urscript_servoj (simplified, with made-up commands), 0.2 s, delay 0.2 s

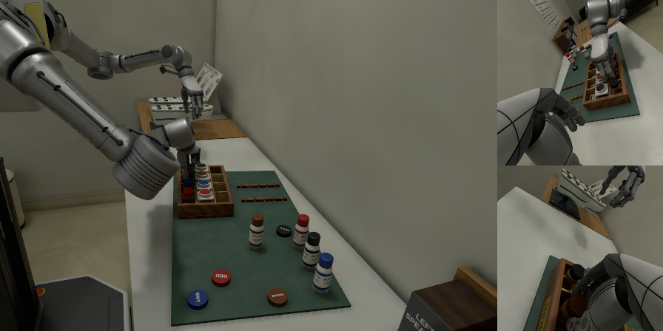R joints 43 37 -79 112 28 -46 30, 505 14 82, 5 3 -100, 44 89 5, 26, tips 15 29 135, 26 73 136, 6 70 135, -11 46 60. L joints 24 56 -19 110 84 -75 -34, 573 310 211, 0 0 -100, -34 94 0, 60, tips 12 -13 134, 26 -89 136, 7 -89 135, -11 -44 71. Torso joints 818. Base. Camera 310 -1050 636, 33 84 -43, 94 -34 7
right: servoj([0.7515, 0.6514, -1.3784, 1.9626, 0.4849, -0.8038, 0.5176])
right: rq_move(190)
right: set_thumb([0.015, 0.029, 0.135])
right: set_index([0.026, 0.073, 0.136])
right: set_middle([0.006, 0.070, 0.135])
right: set_ring([-0.011, 0.046, 0.060])
left: servoj([0.4203, 0.9698, -0.3351, 1.9268, 1.4612, -1.3139, -0.5879])
left: rq_move(108)
left: set_thumb([0.012, -0.013, 0.134])
left: set_index([0.026, -0.089, 0.136])
left: set_middle([0.007, -0.089, 0.135])
left: set_ring([-0.011, -0.044, 0.071])
set_torso([0.818])
set_base([0.000, 0.000, 0.0000])

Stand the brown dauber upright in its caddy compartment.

right: servoj([0.7508, 0.6511, -1.3785, 1.9625, 0.4842, -0.8055, 0.5179])
right: rq_move(170)
right: set_thumb([0.014, 0.025, 0.134])
right: set_index([0.026, 0.078, 0.136])
right: set_middle([0.006, 0.076, 0.135])
left: set_thumb([0.013, -0.013, 0.134])
left: set_index([0.026, -0.089, 0.135])
left: set_ring([-0.011, -0.044, 0.072])
set_base([0.000, 0.000, -0.0003])
